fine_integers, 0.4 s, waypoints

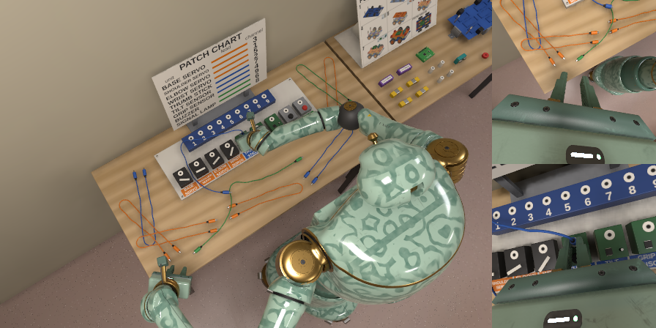R 555 71 55, 58 0 -82, -1 -100 0, 10. L 243 513 182, 38 -32 -87, -65 -76 0, 26. Base. Camera 35 424 1412, 29 -21 -93, -55 -83 1
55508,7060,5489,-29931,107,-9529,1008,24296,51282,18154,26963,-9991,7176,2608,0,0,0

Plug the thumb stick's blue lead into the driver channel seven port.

55355,7005,5953,-29983,77,-9551,2608,24401,51114,18275,26965,-9738,7132,2608,10,-1,-7
